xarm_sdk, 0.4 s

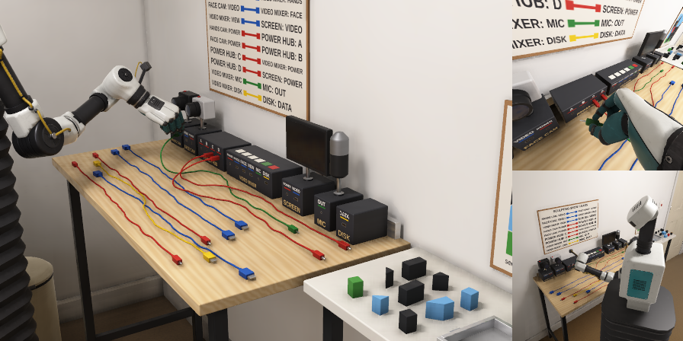R 492 -417 106, 50 -4 -87, -7 -100 1, 1, tips 16 34 124, 17 56 125, 7 45 63, -10 42 57, -22 41 51. Base. Camera -1143 -1429 600, 86 40 -31, 41 -91 -3
arm.set_servo_cartesian([492.3, -416.5, 106.1, 179.3, -30.0, -3.4])
arm.set_gripper_position(11)
arm.move_thumb(15.6, 34.2, 123.9)
arm.move_index(16.6, 56.0, 125.2)
arm.move_middle(6.7, 44.9, 63.4)
arm.move_ring(-10.0, 42.0, 56.6)
arm.move_little(-21.8, 41.4, 51.1)
base.move(0.0, 0.0, 0.0)

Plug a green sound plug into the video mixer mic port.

arm.set_servo_cartesian([416.9, -508.5, 107.5, 179.8, -29.6, -22.7])
arm.set_gripper_position(0)
arm.move_thumb(16.5, 47.1, 119.9)
arm.move_index(18.6, 43.0, 120.3)
arm.move_middle(6.7, 45.1, 62.4)
arm.move_ring(-10.1, 42.1, 56.4)
arm.move_little(-21.4, 41.5, 50.9)
base.move(0.1, 0.0, 0.0)
